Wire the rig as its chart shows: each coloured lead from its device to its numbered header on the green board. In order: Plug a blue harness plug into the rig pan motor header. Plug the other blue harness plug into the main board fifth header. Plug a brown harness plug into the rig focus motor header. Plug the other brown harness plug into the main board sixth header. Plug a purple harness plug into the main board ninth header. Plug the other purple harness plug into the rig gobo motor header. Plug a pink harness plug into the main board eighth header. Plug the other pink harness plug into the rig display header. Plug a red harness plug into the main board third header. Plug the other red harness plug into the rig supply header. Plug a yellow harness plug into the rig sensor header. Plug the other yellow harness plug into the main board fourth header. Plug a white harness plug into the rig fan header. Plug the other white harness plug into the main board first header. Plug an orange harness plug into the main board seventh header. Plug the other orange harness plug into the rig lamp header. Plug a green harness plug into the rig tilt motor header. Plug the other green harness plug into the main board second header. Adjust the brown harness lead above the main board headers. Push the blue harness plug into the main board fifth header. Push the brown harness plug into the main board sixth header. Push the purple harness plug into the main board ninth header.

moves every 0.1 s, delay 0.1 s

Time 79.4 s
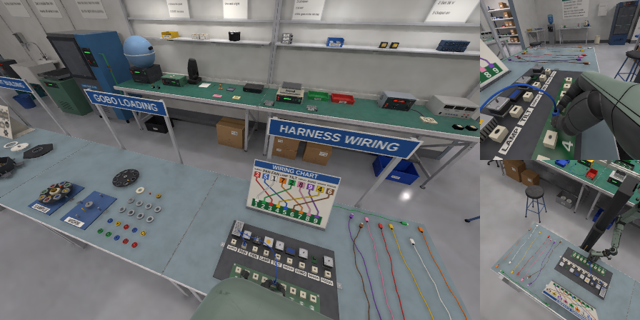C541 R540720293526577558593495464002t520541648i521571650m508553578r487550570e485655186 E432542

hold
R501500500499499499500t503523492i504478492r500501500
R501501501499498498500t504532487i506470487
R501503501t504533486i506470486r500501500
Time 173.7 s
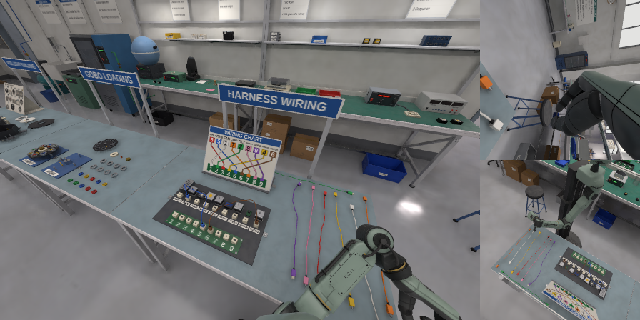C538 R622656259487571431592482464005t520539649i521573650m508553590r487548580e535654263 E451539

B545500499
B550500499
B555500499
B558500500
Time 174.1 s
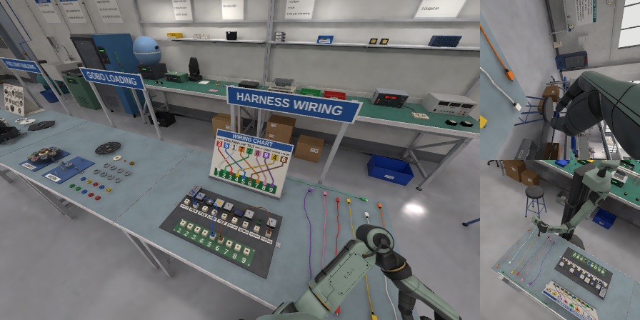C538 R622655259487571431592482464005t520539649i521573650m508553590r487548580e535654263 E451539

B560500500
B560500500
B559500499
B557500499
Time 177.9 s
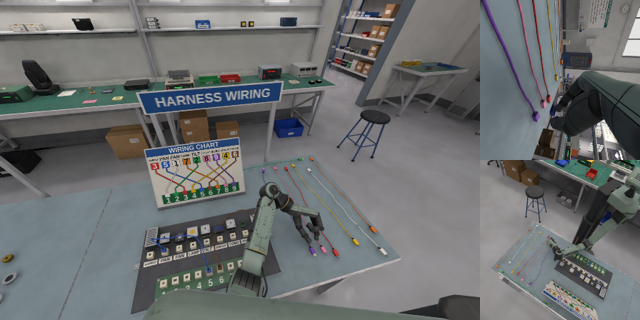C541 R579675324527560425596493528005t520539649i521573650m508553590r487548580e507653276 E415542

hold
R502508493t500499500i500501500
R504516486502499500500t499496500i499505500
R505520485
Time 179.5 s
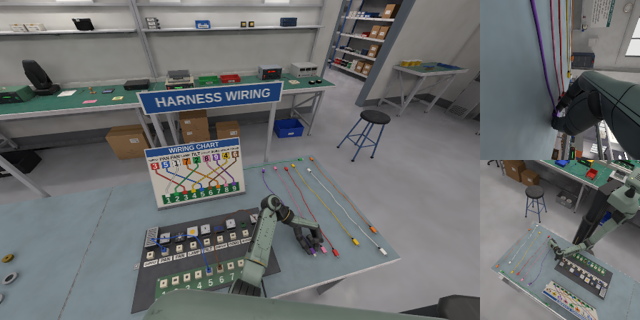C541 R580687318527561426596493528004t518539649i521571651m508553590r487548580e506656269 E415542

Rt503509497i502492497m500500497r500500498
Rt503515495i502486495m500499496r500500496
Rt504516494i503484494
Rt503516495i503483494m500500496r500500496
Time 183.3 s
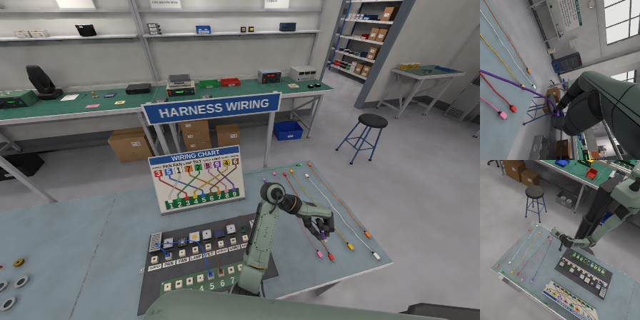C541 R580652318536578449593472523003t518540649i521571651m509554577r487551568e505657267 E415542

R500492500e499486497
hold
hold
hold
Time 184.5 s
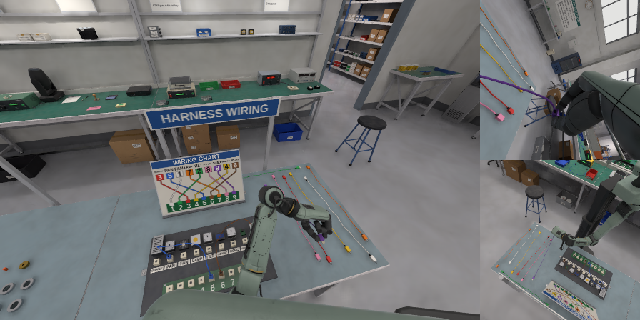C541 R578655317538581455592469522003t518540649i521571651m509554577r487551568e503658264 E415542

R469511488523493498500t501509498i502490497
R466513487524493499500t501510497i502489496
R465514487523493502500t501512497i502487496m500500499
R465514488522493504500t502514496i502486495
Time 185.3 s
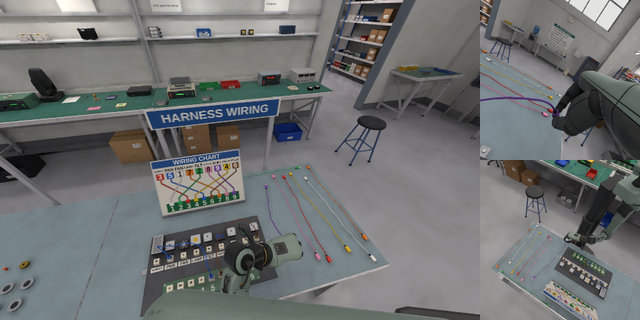C541 R548667310534591523591462515002t517540649i522569650m509554576r487551567e488665216 E415542

R457520486521496518500
R455522486520497521500
R457526487518498523500
R466532490513499520500
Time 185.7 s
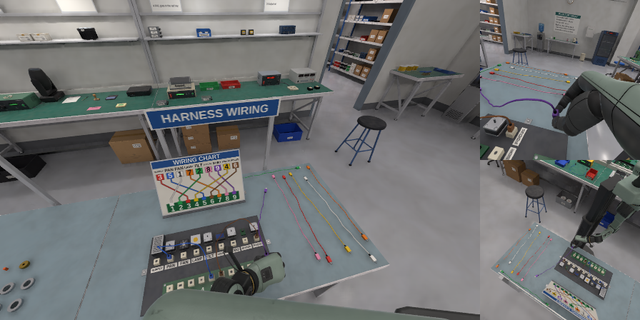C541 R527675306507585552598484511002t517540649i522569650m509554576r487551567e486658189 E415542

R477536494508500514500
R489531498504500507500
R497522499
R500511499
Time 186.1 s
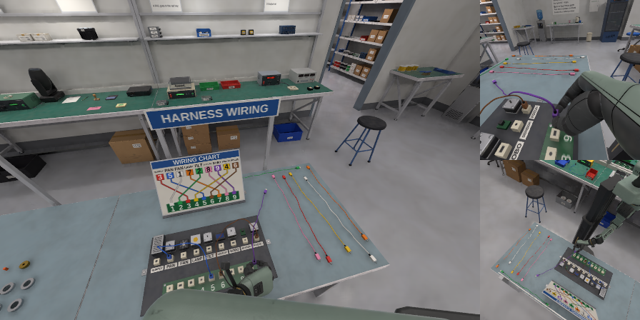C541 R518688304494579562599500510002t517540649i522569650m509554576r487551567e487652176 E415542

Rt503513497i502488496
Rt503508498i501492498
Ri501493498
Rm500500501r500500501
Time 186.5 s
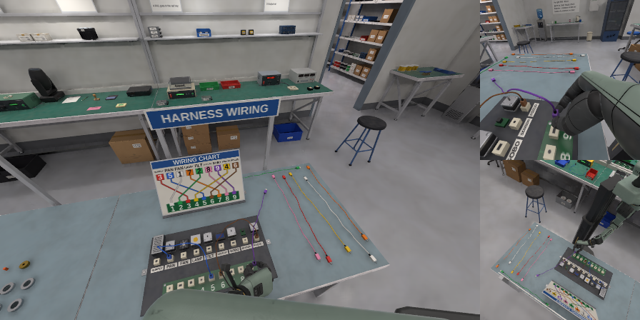C541 R518690304494579561599500510003t518540649i521570650m509554576r487551567e487652176 E415542

hold
hold
hold
hold
R495506501501499500500t502510498i502490497
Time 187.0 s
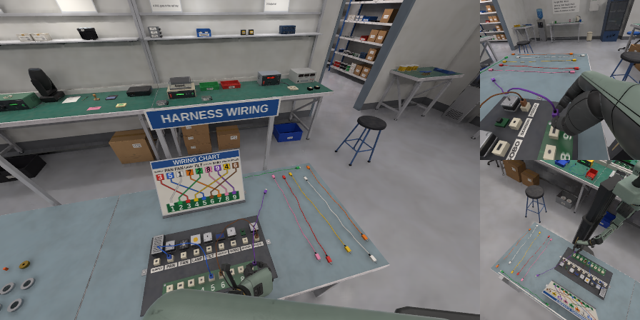C541 R518690304494579561599500510003t518540649i521570650m509554577r487551568e487652176 E415542

R491511501503499501500t502511497i502489496
R491513500503499501500m500500499
R493512499503498501500
R496509500
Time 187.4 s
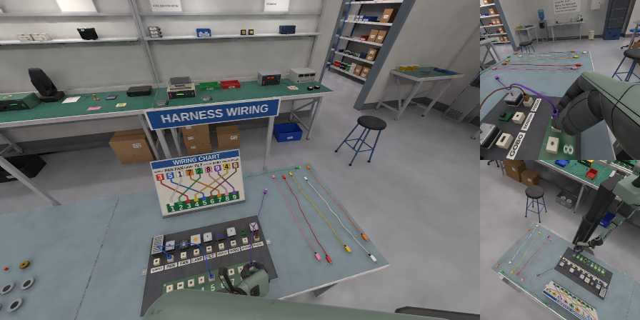C541 R515695304492576564599501512003t518540649i522570650m509554576r487551568e490651175 E415542

R499505500
R500503500
hold
hold
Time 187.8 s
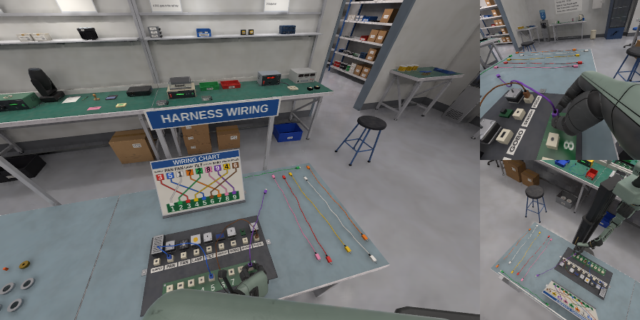C541 R515697304491576565599501513003t518540649i522570650m509554576r487551568e491651174 E415542

hold
R501500501500501501500
R501501501
R501502501
R501502501
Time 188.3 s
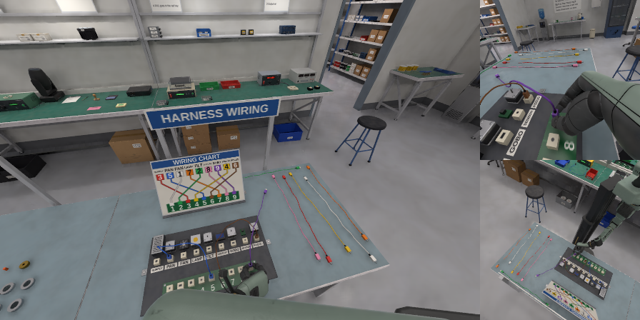C541 R515697304491576565599502512003t518540649i522570650m509554576r487551568e490651174 E415542

R501502500
R501502500
R500502500
R500502501r500500499
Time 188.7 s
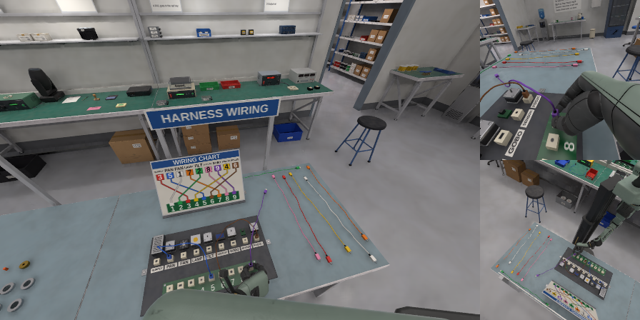C541 R515698304491576565599502512003t518540649i522570650m509554576r487551568e489651174 E415542

R500503501
R500504500t502514496i502487496
Rt502516495i502486495
Rt502519494i502483494
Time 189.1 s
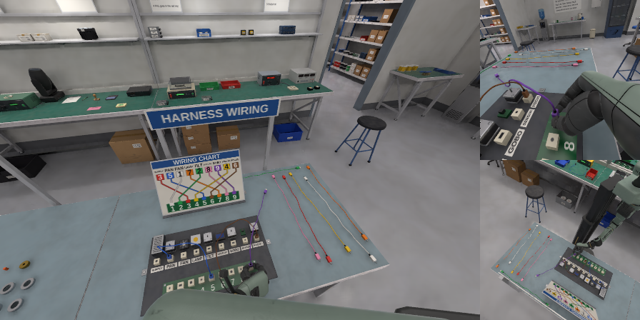C541 R515698304491575565599502512003t518540649i522569650m509554576r487551567e489651175 E415542

R500503501t503521493i503481493
Rt503523492i504479492
Rt503527490i504475490
R500505501t503529489i504473488
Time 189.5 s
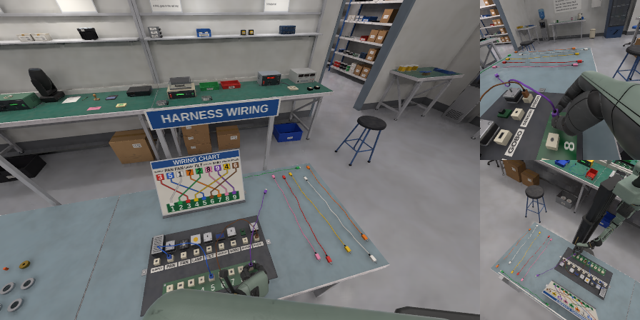C541 R515698304491575565599502512002t518541649i523569650m509554576r487551567e489651175 E415542

R500506502i503472488
R500508502t504530489
R501510502i502473488
R501512501
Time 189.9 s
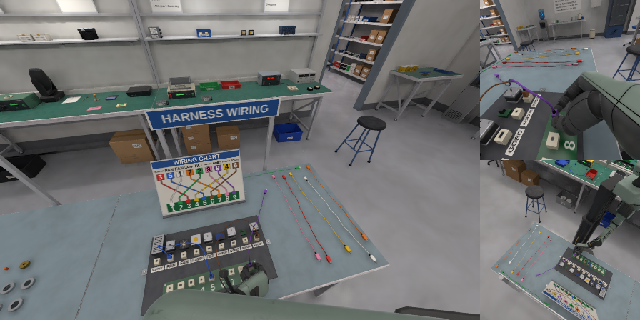C541 R515699305491575566599502512002t518540649i524568650m509554576r487551567e490651175 E415542

R500515502
R500511502
hold
R500506502
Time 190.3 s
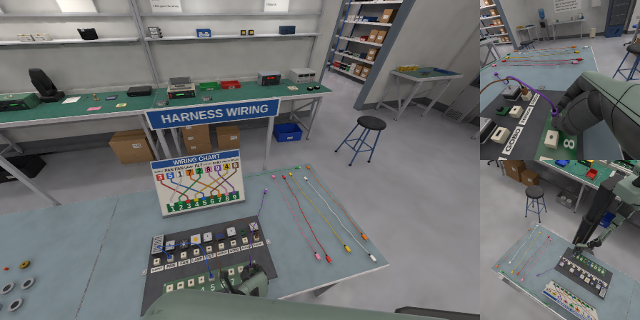C541 R515702305490575565599502512002t518540649i523568650m509554576r487551567e489651175 E415542

R500503502
R500501501
R500498501
hold
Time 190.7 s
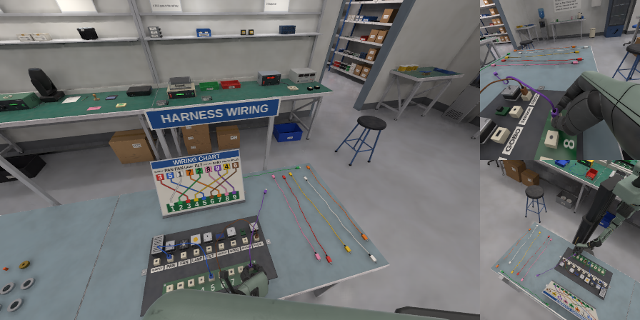C541 R515701304491575565599502512002t518540649i523568650m509554576r487551567e489651175 E415542

hold
hold
Rt503516495i502486495
Rt500499500i500499500
Ri500501500
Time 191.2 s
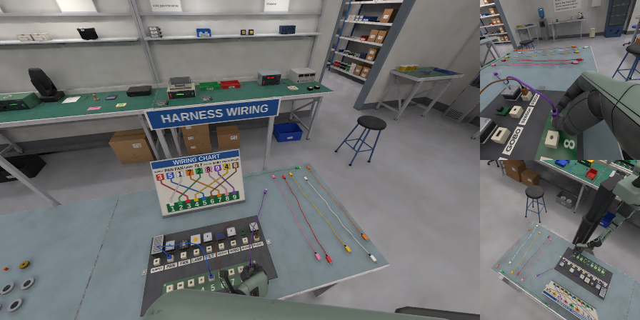C541 R515701304491576565599502512002t517540649i523569650m509554576r487551567e490651175 E415542

hold
Rt501500500
Rt501499500i500500499
Rt501496499i500505499m500500501r500500501
Rt502494499i499508499m500499506r500498506
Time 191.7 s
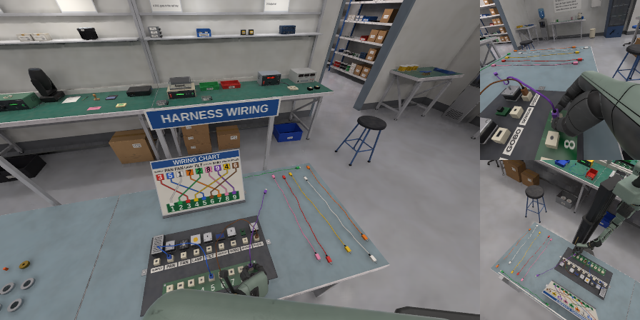C541 R515701305491576565599502512006t517538649i523571650m509554576r487551567e490651175 E415542

R500500500t502497500i498507500m500499507r500497508
Ri498503500m499500507r500497508
Rt501501500m499500507r500499506
Ri500499501m500499506r500500504
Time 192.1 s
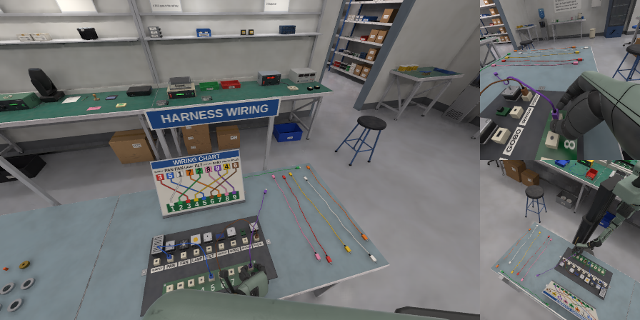C541 R515701305491576565599502512014t519533649i521578650m508553583r487548575e490651175 E415542

R501494496t500501500m500499504
R502483489m500500502r500500502
R503469483
R504455479m500500501
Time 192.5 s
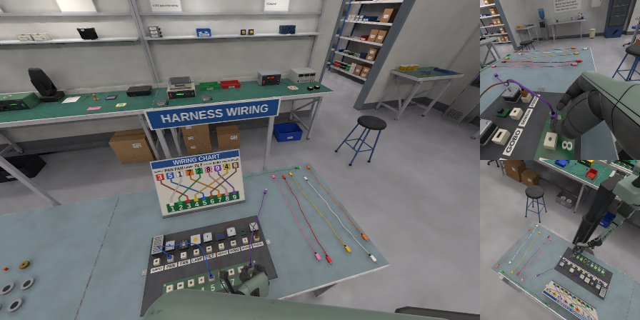C541 R515697302491576565599502512012t519534649i521578651m508552589r487548579e489650172 E415542

R504456490498496497500
R506469512496491494500
R507480527495488491500
R508486533495485489500
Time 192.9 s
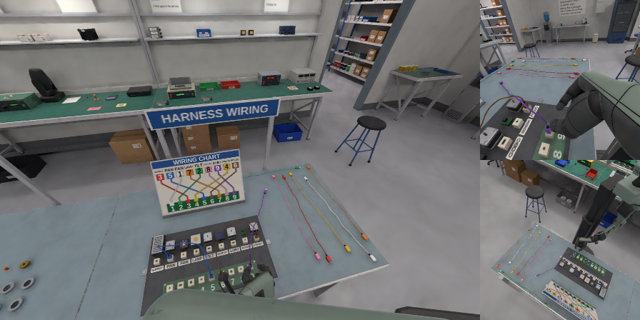C541 R518680300490578562598498519011t519535649i521577651m508552589r487548580e482648171 E415542

R508490535495483488500
R508492536495482487500
R507494536495480485500
R507496537495478484500
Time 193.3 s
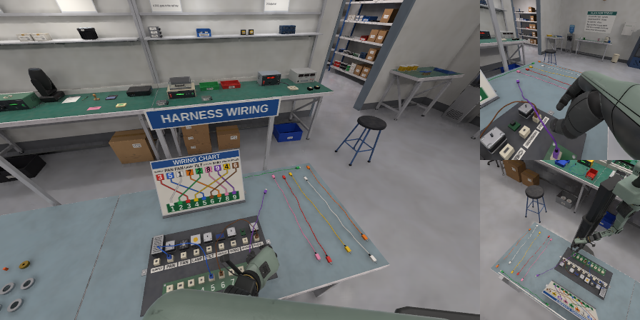C541 R521676314491585552589483543011t519535649i521577651m508552589r487548580e479657188 E415542

R507497538495478483500
R507497538495478482500
R507498538496477482500
R507500537496476481500
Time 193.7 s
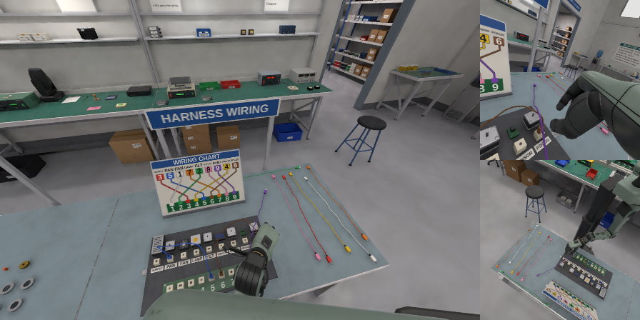C541 R525674330498590543563468571011t519535649i521577651m508552589r487548580e482664206 E415542

R507500537497476480500
R506500537497476480500
R506501537498476480500
R505501537499476479500
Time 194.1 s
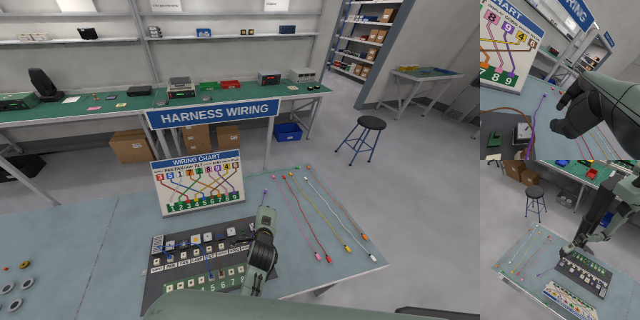C541 R529674347511592538522460589011t519535649i521577651m508552589r487548580e488666224 E415542

R506501536500476479500
R506502535501476479500
R506504535502477480500
R506506536502477480500
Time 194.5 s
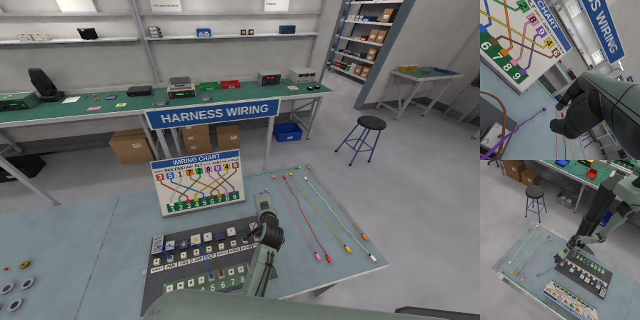C541 R532674363525586544476461589011t519535649i521577651m508552589r487548580e495666239 E415542

R507508536503478480500
R507511535504478482500
R507513535504479483500
R508516535504480483500
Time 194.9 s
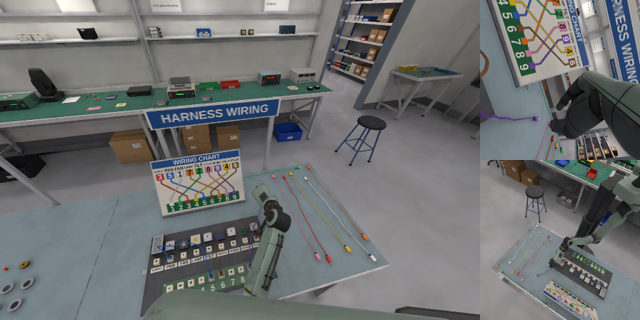C541 R536677379533575558437472573011t519535649i521577651m508552589r487548580e502662252 E415542

R508518534505481484500
R507520533505482486500
R506523529504484489500
R505525525504487491500
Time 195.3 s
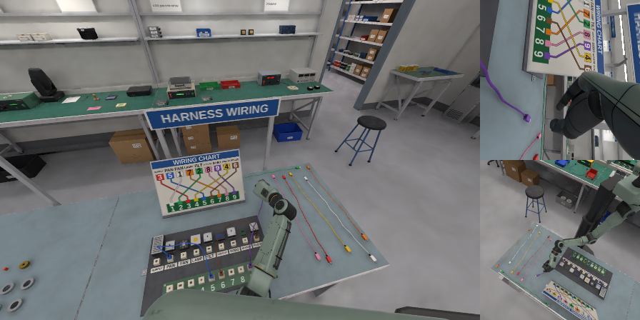C541 R540683395531562572414486549011t519535649i521577651m508552589r487548580e510657266 E415542

R503526517503491494500
R501526507
R500519500
R499508499
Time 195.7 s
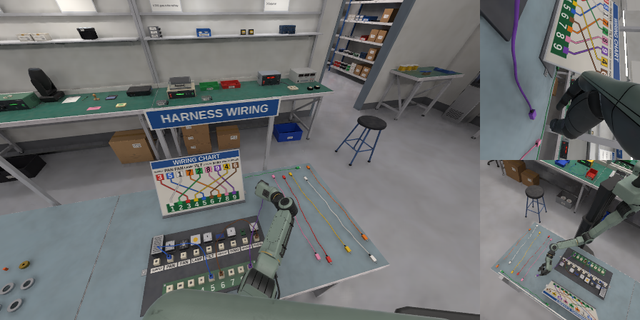C541 R541693404526556578407493536011t519535649i521577651m508552589r487548580e515651275 E415542

R499502499
hold
R500501500
R501506505501500499500
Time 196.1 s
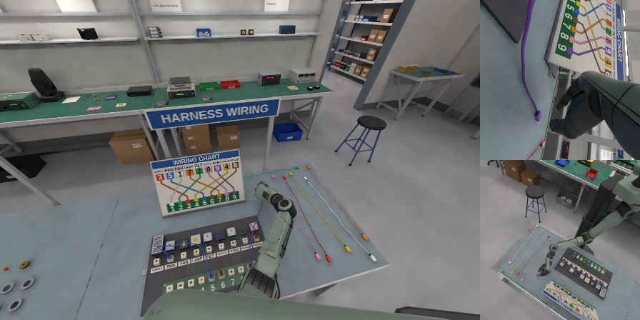C541 R541695403526556578407493537011t519535649i521577651m508552589r487548580e515651275 E415542

R503514511502501499500
R504520513502501499500
R504522511503501499500
R502520506502501499500
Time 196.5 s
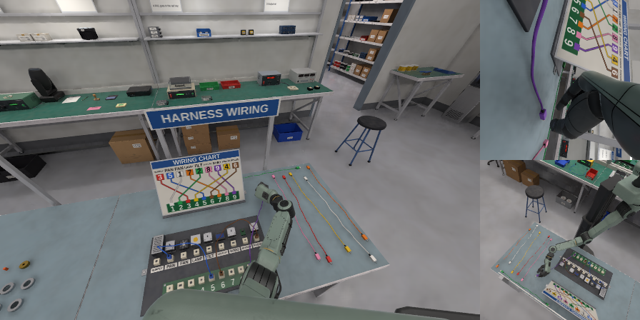C541 R543701408528554579407493537011t519535649i521577651m508552589r487548580e517648279 E415542

R500515501
R499509500
hold
Rt501500500
